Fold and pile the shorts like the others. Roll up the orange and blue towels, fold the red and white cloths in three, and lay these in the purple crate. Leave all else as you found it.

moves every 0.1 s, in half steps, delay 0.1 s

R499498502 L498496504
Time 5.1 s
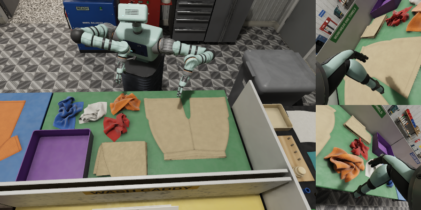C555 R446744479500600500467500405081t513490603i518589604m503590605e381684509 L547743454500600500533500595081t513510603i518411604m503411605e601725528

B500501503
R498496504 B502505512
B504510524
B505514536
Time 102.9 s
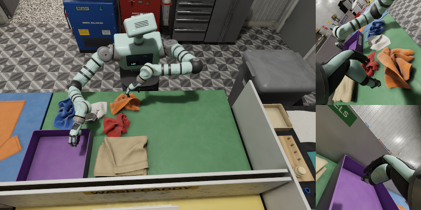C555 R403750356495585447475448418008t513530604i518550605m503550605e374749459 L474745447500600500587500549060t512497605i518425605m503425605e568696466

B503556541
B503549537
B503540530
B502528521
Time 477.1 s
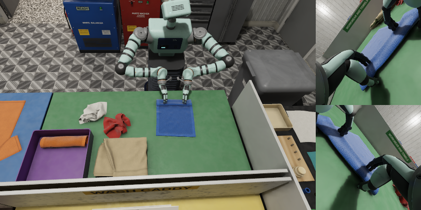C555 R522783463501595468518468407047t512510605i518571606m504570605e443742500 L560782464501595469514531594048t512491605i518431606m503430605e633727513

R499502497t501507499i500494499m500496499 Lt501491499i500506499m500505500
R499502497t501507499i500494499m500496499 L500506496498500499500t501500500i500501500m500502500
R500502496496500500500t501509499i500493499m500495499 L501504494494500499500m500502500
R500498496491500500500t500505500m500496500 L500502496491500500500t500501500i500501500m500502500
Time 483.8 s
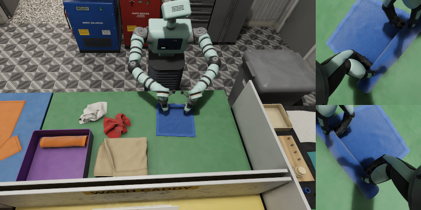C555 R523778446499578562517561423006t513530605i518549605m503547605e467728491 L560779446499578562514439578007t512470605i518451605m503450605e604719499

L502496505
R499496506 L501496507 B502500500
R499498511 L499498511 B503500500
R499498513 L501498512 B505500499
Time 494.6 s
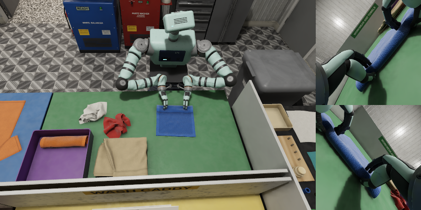C555 R523783447501586448518449416024t514524603i518559604m503561604e447747468 L560783448501586448514551585020t513475603i518443604m504440604e632733473

R498500499478500499500t500505499i500496499m500496500 L500500500478500499500t500496500i500504500
R499498497485500499500i500496499 L499498497487500500500t500496500i500504500m500503500
R499496497t500504500i500496500m500497500e504494495 L500496496t500495499i500504499m500503499
R499494497t500503500e503488493 L500494496498500499500t500495499i500504499m500504499
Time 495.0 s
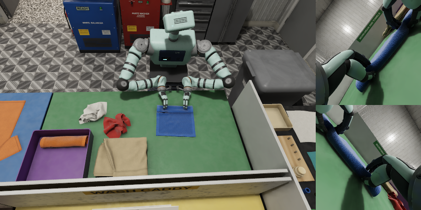C555 R523783447501578438517439423014t514529602i518554604m503557604e448750469 L560783447501579438514561578014t514472603i517446604m504443605e631738475

R501494498t500503500i500496500m500497500 L499494497498500499500i500504499
R501494498498500499500t500504499i499495499m500497500
R500496500t500504499m500497500 Lt500496499m500502500
Rt500504499i500496499m500497500 Li500503500m500502500
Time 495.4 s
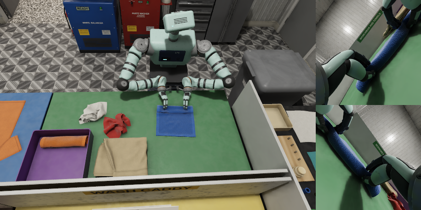C555 R523783446502578437517438424010t514531603i518552605m503554604e448749468 L560783447501578437514562577010t514470603i517448604m504446604e631738474

Rt500504499i500496499 Lm500503500
Rt500505499i500495499m500497499 Lt500495499i500504499
Li500504499
Lt500494499i500504499m500503499
Ri500495498m501497499
R499498502502500501500t500505498 Li500505499
R499494502508500502500 L501494503506500501500t500494498m500504499
R500490504513500500500 L501490503515500501500
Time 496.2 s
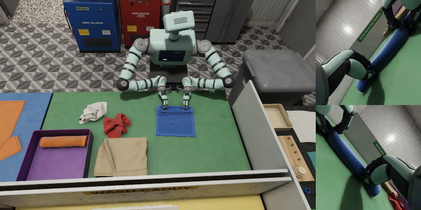C555 R523783446501579438517439423008t514531603i518551604m504552605e448749468 L560783447501579438514561578008t514469603i518449605m503447605e631738474

R499490506518500500500 L500488504518500500500i499505498
R499488506520500500500 L499488506518500500500
R499484502524500500500e495470491 L499486502524500500500t499495498i500504499
R499484497529500500500t500506499e494460489 L501484498529500500500
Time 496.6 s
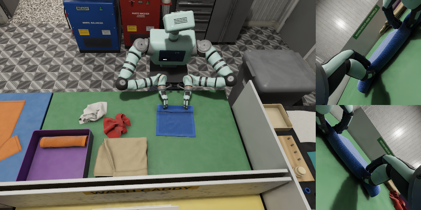C555 R523781447501587450517451415008t514531603i518551604m504552604e447746468 L560781447501586450514550586008t514470604i517450604m503449604e632733474

R500482496530500501500e492458489 L501482498531500499500
R500482496532500502500e491458491 L499484497533500500500m500502500
R499484493533500500500i499495499e490456493 L500484491533498500500t500495499
R499484488533500500500m500497500 L500484487533500500500
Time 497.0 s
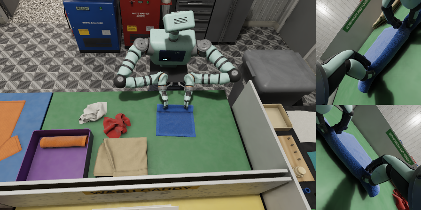C555 R523778446500596472518472406008t514531604i518551604m504551604e445738466 L560778447501596472514528595008t514470603i518451604m503449605e634722473

R499484484533500500500 L501484485535500501500i500502500
R501484485535500501500t500506498i500496499 L501484483535500501500t500496499
R500488482535500501500t500505499i500497500 L500486480533500500500t499497500i500501500m500501500
R499490478533500500500t499503499i500498500m500499500 L499490479533500500500t499498500
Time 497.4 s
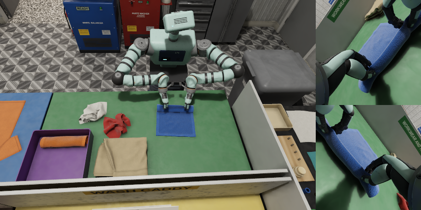C555 R523776443499600498518498402007t514530604i517549604m504550605e444729464 L560776444500600498514502599008t514470604i518451605m503449605e635712475

R499492478533500500500t499502499i500499500 L499492478535500501500t499499500
R499492478533500500500t499502499 L500494476535500501500
R500496476533500500500t499502500 L500496476533500500500
R500500476533500500500t500502500 L500500476533500500500
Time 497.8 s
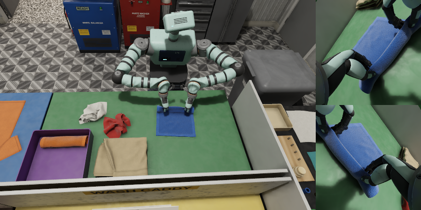C555 R523775439499597524518524404009t513529604i518550605m504550605e444726464 L560775439500597524514476596008t513471605i518451605m503450605e634708474

R500502476533500500500t500501500i500499500 L500502476533500500500i499500500
R500502476533502500500 L499502478533500500500
R499504478529502498500 L499502479529500500500t500499500
R500506482525500499500i500499500 L500506480524500500500
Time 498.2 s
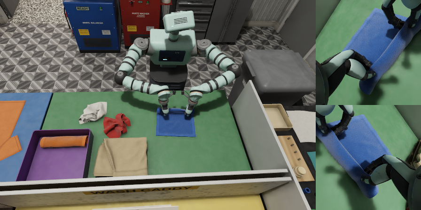C555 R523776433499588548517547414010t513528605i518550605m504550605e449725462 L560776434499588548514453587008t513471605i517450605m503450605e629709471

R500506482524500500500 L502506481524500500500
R500506482522500501500 L501506483522500499500
R499506484515500501500 L501506485515500501500i501500500
R500506487509500500500 L500506487509500500500
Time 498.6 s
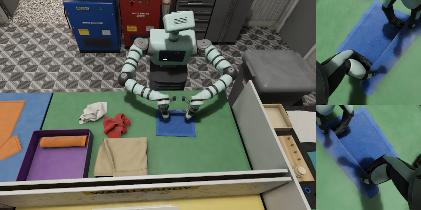C555 R523777430499579562517561423010t513528605i518550605m504550605e455726460 L561777431499579562514439578009t513471605i517450605m503450605e623712467

R499504488506500501500 L499506488507500499500
R498504490504500500500 L500504491504500500500
R500502496 L500502496502500501500
R500498500500500500500
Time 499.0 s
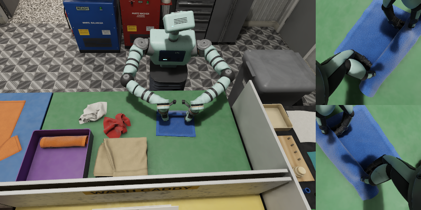C555 R523779427499574567517566427009t513528605i518550605m504550605e459727459 L561779427499575567515434574009t513471605i518450605m503450605e619714465

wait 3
R499498502
hold
R499498502
hold
R499498502
hold
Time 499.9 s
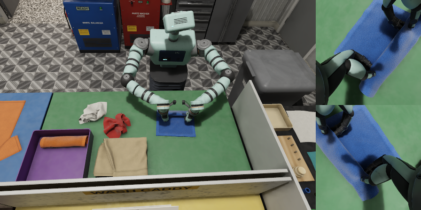C555 R523779426499574567517566427009t513528605i518550605m504550605e459728459 L561779427499575567515434574009t513471605i518450605m503450605e619715465

hold
R499496497502500501500 L501498498503500499500
R499498493504500500500 L501498494504500500500
R499498493504500500500 L500498491504500500500
R501498494i500500499 L499498493
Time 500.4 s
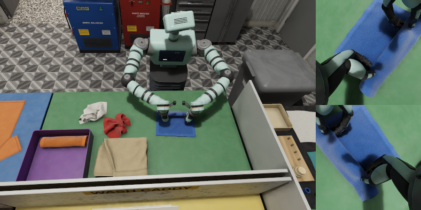C555 R523779425499573568517567428010t513528605i518550605m504550605e460728459 L561779427499573568514433573009t513471605i518450605m503450605e617715465

R501498494491500500500t499500500i500501500m500501501 L501498494491500500500t500500499i500499500m500499500
R500498496480500500500t500499500i500502500m500502500 L500498496480500500500t500501499i500498500
R498498495478500501500t500493500i500507500m500508500 L500498496478500499500t500508500i500492500m500493500
R500498496480500500500t500498500i500502500m500502500 L500498496480500500500t500503500i500497500m500497500
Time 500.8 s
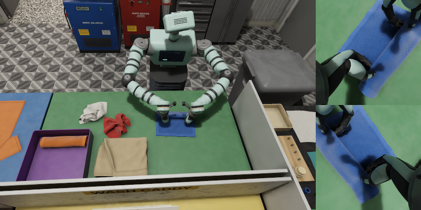C555 R523780423499577564517563424011t513527605i518551605m504551605e460728459 L561780424499577564514437576010t513472604i518449605m503449605e618715465

R500498496480500500500t500494500i500506500m500506500 L500498496480500500500t500507500i500494500m500494500
R500496500480500500500t500498500i500502500m500502500 L498496499480500500500t500503500i500498500m500498500
R499496502480500500500t500496500i500504500m500504500 L499494502480500500500t500504500i500496500m500496500
R499496502480500500500t500498500i500501500m500501500 L499494502478500501500
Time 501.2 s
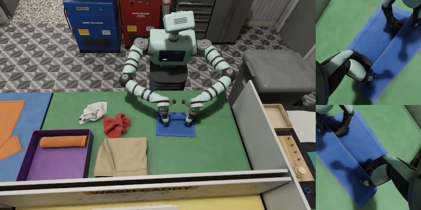C555 R523780422499586551517550415023t513522605i518557605m504557605e456728460 L561780423499586551514449585023t513479604i518443605m503443605e621714466

R500496500474500499500t500496500i500504500m500504500 L500496500473500501500t500504500i500496500m500496500e514492507
R498496499469500501500t500498500i500502500m500502500 L503498499470500499500t500503500i500498500m500498500
R498496499469500501500t500495500i500505500m500505500 L500496500470500499500t500504500i500496500m500496500
R500496500474500499500 L500496500473500501500t500503500
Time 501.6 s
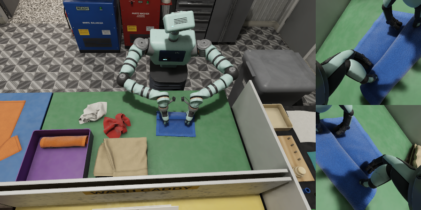C555 R523780421499594533517533407029t513519605i518560605m504560605e452729461 L561780422500594533514467593030t513482604i518439605m503439605e625712469

R500496500485500499500 L500498500484500501500
R500496500494500499500
hold
hold
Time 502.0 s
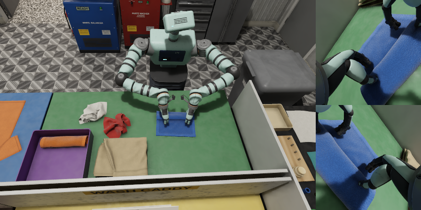C555 R523780420500598521517521404036t513515605i518564605m504564605e449729462 L561780421499598521514479597035t512485604i518436605m503436605e628712470

L498496504
hold
hold
hold
R501486507487500500500t500501500i500499500m500499500 L500486504487500499500t500499500i500501500m500501500
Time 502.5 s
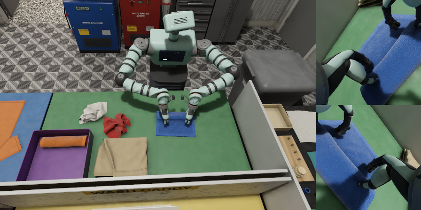C555 R523780420500598521518521404036t513515605i518564605m504564605e449729462 L561780421499598521514479597036t512485604i518436605m503436605e628712470

R500476509476500500500t500502500i500498500m500498500 L501476507474500499500i500502500m500502500
R499472511470500499500 L499472511470500499500t500495500i499502500
R499474513470500499500t500500499i499500500m499500500 L499474513470500499500t501494500i499503500
R500482520478500501500t500499500i500501500m500501500 L499482522478500501500t500496500i500501500
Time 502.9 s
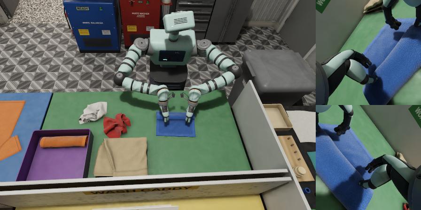C555 R523776420500600506518506402033t513516605i518562605m504562605e447729463 L561776421500600506514494599032t513483604i518438605m503438605e630711471

R499492530488500501500t500498500i500502500m500502500 L499490530488500501500t500502500i500498500m500498500
R501496536494500499500 L499496535494500499500t500506500i500497500
R501496536494500499500t500498500i500502500m500502500 L499496535494500499500t500505500
R499494535495500502500t500498500 L499494535494500499500t500505500i500497500m500498500
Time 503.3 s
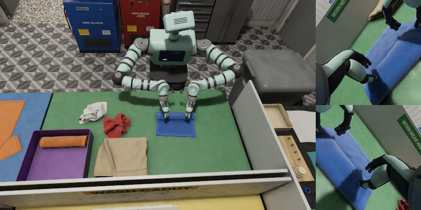C555 R523774426500600494518494402036t513515605i518564605m504564605e444729464 L561774426500600494514506599032t513482604i518437605m503437605e633711473

R497496534496500500500t500497500i500502500m500502500 L499496535496500500500m500498500
R499506526496500500500t500496500i500503500m500504500 L501506527496500500500t500505500i500496500m500496500
R500514518496500500500t500498500i500502500m500502500 L500516518496500500500t500502500i500498500m500498500
R501518512494500499500t500495500i500505500m500505500 L499518513494500499500t500506500i500495500m500495500
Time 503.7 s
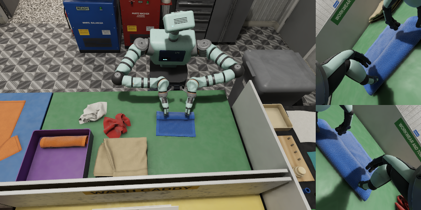C555 R523775432500599489518489402041t513512605i518566605m503566605e443730465 L561774433500599489514511598040t513487604i518434605m503434605e634712474

R499518511493500501500t500498500i500502500m500502500 L499518511494500499500t500502500i500498500m500498500
R499514511487500500500t500496500i500503500m500503500 L500514509487500499500t500504500i500496500m500496500e497518496
R498512508480500500500t500498500i500502500 L498512508480500500500t500502500i500498500m500498500e499522497
R499512506478500501500t500498500i500502500m500502500 L499512506478500501500t500502500i500498500m500498500e496530498
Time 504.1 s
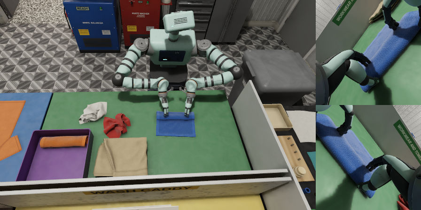C555 R523779434500598482518483403048t512509605i518570605m503570605e443734466 L561779435501599483514517598048t513491604i518430605m503430605e634716474

R501510507478500501500t500498500i500502500m500502500 L499510506476500500500t500502500i500498500m500498500
R501510507478500499500 L499512506476500500500
R500510504478500499500t501500500i500500499m500499500 L500510504478500499500t500499500i500501500m500501500
R499506502482500500500t501505500i500497500m500498500 L499506502483500499500t500494500i500504500m500503500
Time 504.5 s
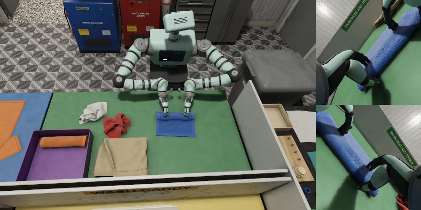C555 R523782434501594466517467407053t512506605i518572605m503572605e444740467 L560782435501594466514534593053t512493604i518428605m503428605e634723473

R499504497487500500500t501509500i500495500m500497500 L499504497487500500500t501491500i500506500
R499504493487500500500t501511499i500493500m500496499 L501504494488500501500t501489499i500507500m500504499
R499504493487500500500t500507500m500496500 L501502494487500500500t501493500m500504500
R501502494485500499500t500509499i500492500m500494500 L501502494485500499500t501492499i500507499m500506499
